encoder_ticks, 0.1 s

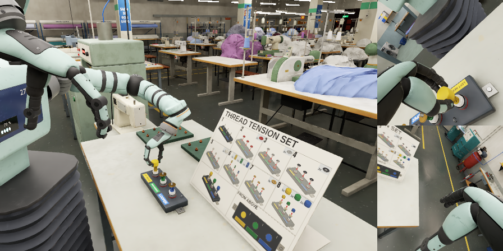R joints 105 95 -65 111 -117 98 -166, 468 -310 1224, 0 0 -100, 100 0 0, 81, tips 13 -10 103, 18 89 104, 3 90 105. L joints 61 60 -62 93 146 -98 -65, 417 199 880, -1 -3 -100, 68 73 -3, 19, tips 12 -24 104, 20 -55 105, 5 -55 105. Torso joints 252. Base. Camera 664 -575 1336, -14 92 -37, 99 15 -1
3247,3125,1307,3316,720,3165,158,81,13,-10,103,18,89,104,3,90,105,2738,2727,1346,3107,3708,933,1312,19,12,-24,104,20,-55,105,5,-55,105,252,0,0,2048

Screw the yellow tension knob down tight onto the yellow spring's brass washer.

3248,3125,1308,3318,720,3166,159,81,13,-10,103,18,89,104,3,90,105,2784,2682,1310,3063,3763,792,1256,4,15,-43,97,18,-44,102,5,-46,101,253,0,0,2048
